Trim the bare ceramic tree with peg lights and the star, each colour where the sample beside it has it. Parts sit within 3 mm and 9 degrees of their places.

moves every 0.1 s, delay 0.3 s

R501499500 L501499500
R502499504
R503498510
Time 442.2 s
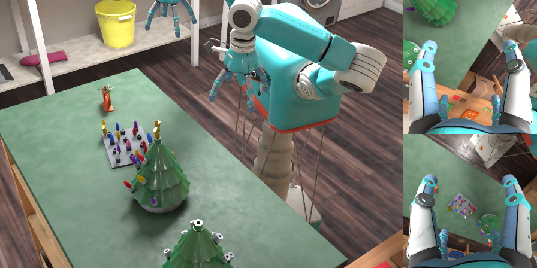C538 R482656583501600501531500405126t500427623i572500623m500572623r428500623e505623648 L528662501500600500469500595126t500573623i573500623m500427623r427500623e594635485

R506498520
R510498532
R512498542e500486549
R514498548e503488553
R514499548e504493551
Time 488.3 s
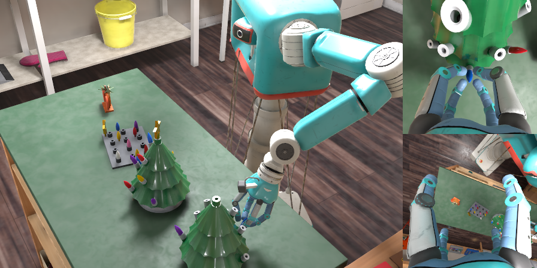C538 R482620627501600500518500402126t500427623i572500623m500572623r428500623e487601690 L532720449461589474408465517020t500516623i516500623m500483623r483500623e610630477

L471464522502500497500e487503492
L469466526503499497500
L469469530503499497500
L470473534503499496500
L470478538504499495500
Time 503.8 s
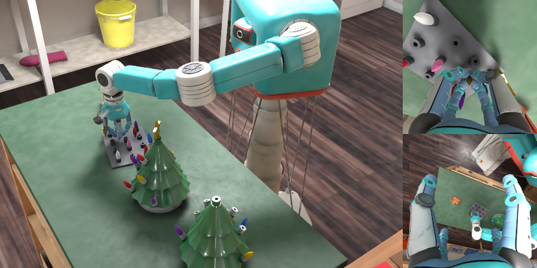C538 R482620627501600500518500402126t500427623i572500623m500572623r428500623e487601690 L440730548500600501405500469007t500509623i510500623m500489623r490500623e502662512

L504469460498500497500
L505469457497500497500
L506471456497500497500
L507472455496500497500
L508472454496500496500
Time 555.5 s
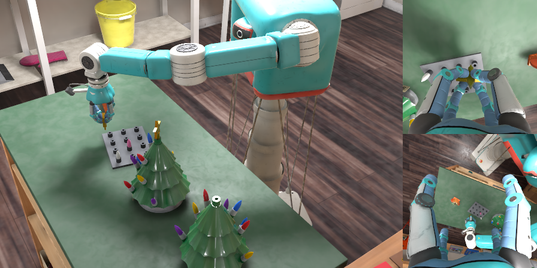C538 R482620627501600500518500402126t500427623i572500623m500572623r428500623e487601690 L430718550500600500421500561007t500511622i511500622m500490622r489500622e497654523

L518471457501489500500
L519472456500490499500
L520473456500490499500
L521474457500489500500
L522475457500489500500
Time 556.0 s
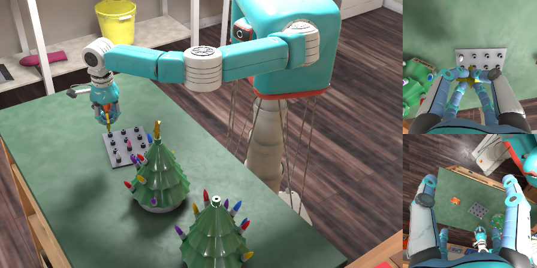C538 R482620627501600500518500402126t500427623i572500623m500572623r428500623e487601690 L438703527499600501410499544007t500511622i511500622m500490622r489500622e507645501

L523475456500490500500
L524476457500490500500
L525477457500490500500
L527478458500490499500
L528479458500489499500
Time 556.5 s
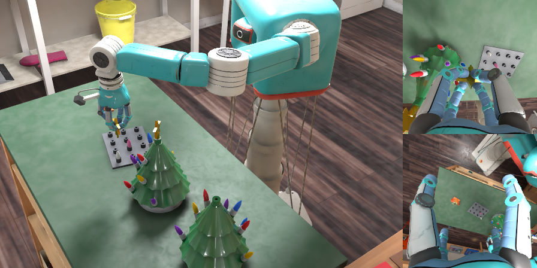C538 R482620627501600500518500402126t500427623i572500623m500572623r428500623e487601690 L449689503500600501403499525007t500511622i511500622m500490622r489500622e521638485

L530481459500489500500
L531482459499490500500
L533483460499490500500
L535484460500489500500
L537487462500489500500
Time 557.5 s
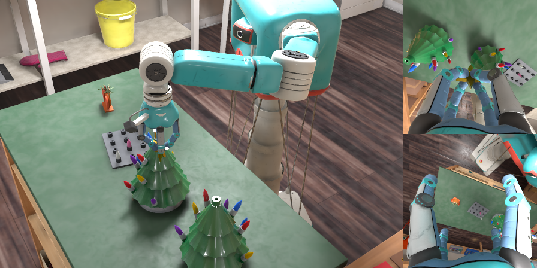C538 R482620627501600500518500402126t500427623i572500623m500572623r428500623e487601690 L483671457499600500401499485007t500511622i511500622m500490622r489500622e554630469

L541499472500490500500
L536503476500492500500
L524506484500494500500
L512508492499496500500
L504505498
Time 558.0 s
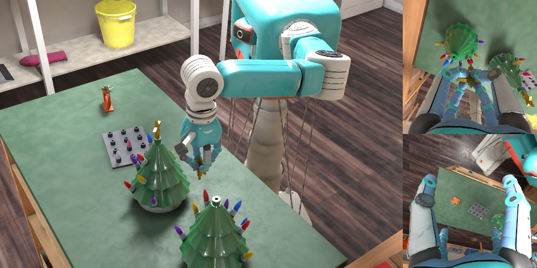C538 R482620627501600500518500402126t500427623i572500623m500572623r428500623e487601690 L505669439500600501406500466007t500511622i511500622m500490622r489500622e571628468

L502501500
hold
hold
L501503500501500499500
L501508500
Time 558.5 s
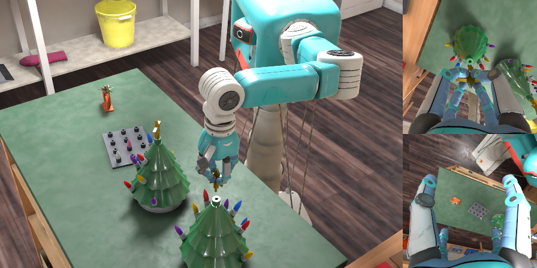C538 R482620627501600500518500402126t500427623i572500623m500572623r428500623e487601690 L512672435500600500408500461007t500511622i511500622m500490622r489500622e577628468

L501511500501501499500
L501511500
L501509500
L500507500
L501506500
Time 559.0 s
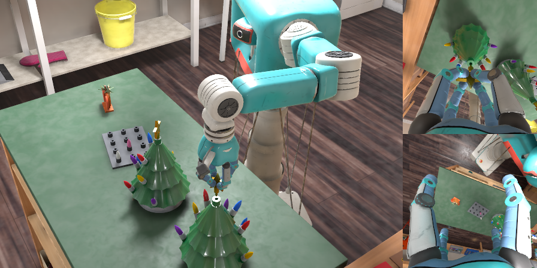C538 R482620627501600500518500402126t500427623i572500623m500572623r428500623e487601690 L512676435501600501408502461007t500511622i511500622m500490622r489500622e576628467

L501505500
L501503500
L500502500t500493497i489501494m501511494r509501495
Lt500498499i496500498m500504498r503500499
L501498500t500501500i501500500m500499500r499500500
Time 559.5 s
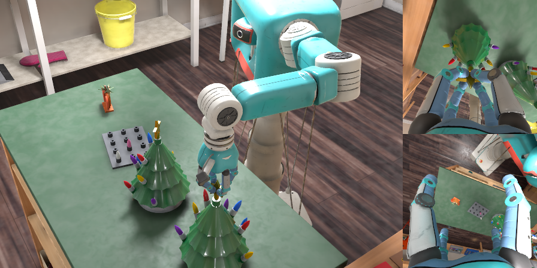C538 R482620627501600500518500402126t500427623i572500623m500572623r428500623e487601690 L512680435501600501408502461007t500511622i511500622m500490622r489500622e577629467

Lt500502500i502500500m500498500r498500500
Lt500503500i503500500m500497500r497500500
Lt500504500i504500500m500496500r496500500
Lt500507500i507500500m500491500r493500500
L501494501
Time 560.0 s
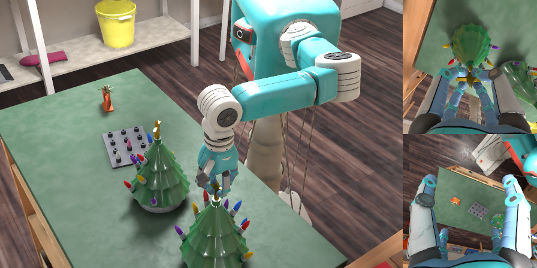C538 R482620627501600500518500402126t500427623i572500623m500572623r428500623e487601690 L512680435501600501408502461011t500513622i514500623m500488623r487500622e577629467

L501488501m500495501r496500501
L501482500t500501501i502500501r498500501
L501479501500499500500t500505501i505500501m500495500r494500501
L502480507500497500500t500512501i511500501m500489500r488500501
L503484514500495500500t500511500r489500500
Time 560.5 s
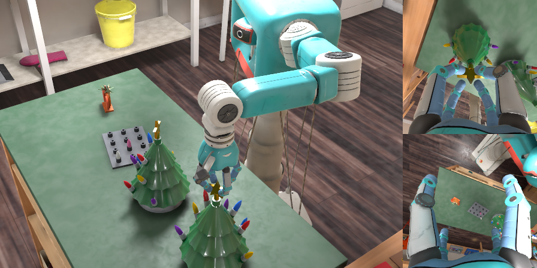C538 R482620627501600500518500402126t500427623i572500623m500572623r428500623e487601690 L512677435501600501408501461027t500520622i520500622m500480623r481500623e577629467

L506492524500490500500i508500500
L506498533500486500500
L506501534500484501500
L506502531500483501500
L506503529500482500500
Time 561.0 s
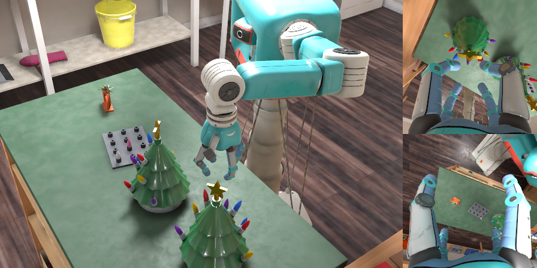C538 R482620627501600500518500402126t500427623i572500623m500572623r428500623e487601690 L514670443501600501413501451048t500531623i530500624m500470624r470500623e580627468

L505504528500482500500
L505504528500482500500
L506505530500482500500
L508507533500484500500e510502502
L509508534500486500500
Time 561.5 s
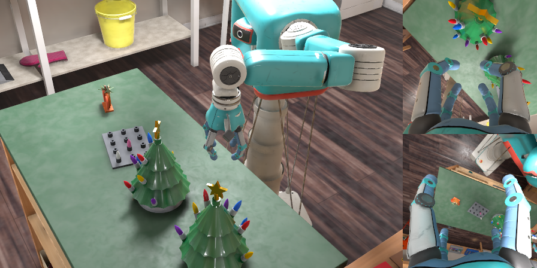C538 R482620627501600500518500402126t500427623i572500623m500572623r428500623e487601690 L517672459500600501433500426049t500532623i532500623m500469624r469500623e588625470

L507506527500491500500
L504504517500495500500
L502501508
hold
hold
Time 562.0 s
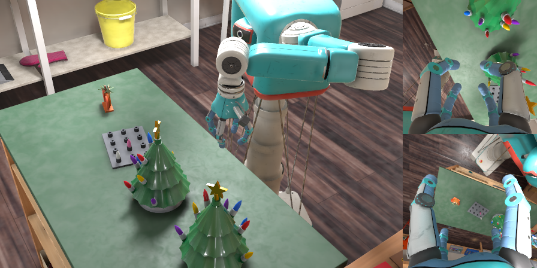C538 R482620627501600500518500402126t500427623i572500623m500572623r428500623e487601690 L520676475500600500453500412049t500532623i532500623m500469624r469500623e593625471

hold
hold
hold
hold
hold
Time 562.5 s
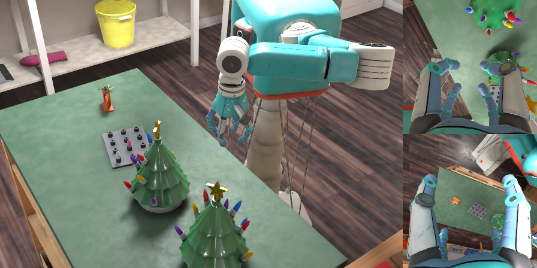C538 R482620627501600500518500402126t500427623i572500623m500572623r428500623e487601690 L521676476500600500454500411049t500532623i532500623m500469624r469500623e594625472

hold
hold
hold
hold
hold
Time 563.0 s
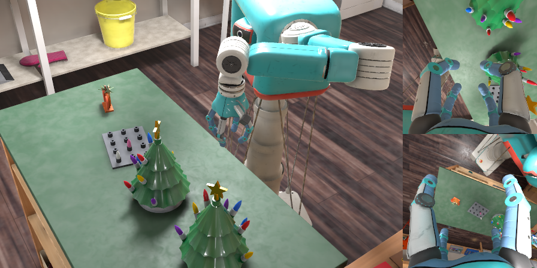C538 R482620627501600500518500402126t500427623i572500623m500572623r428500623e487601690 L521676476500600500454500411049t500532623i532500623m500469624r469500623e593625472

done
